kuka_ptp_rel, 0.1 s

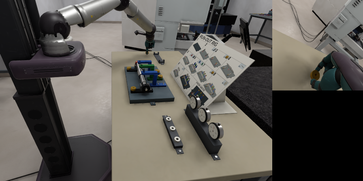R joints -31 75 7 46 29 32 -60, 621 466 895, 0 0 -100, 34 94 0, 11, tips 15 28 124, 15 65 125, 7 44 66, -10 40 59, -20 37 55. Torso joints 773. Base. Camera 240 -740 1331, 20 81 -55, 98 -22 4

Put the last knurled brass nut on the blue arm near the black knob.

PTP_REL {A1 2.24, A2 -2.11, A3 1.43, A4 2.25, A5 -0.25, A6 1.39, A7 -2.92}
GRIP(0.0)
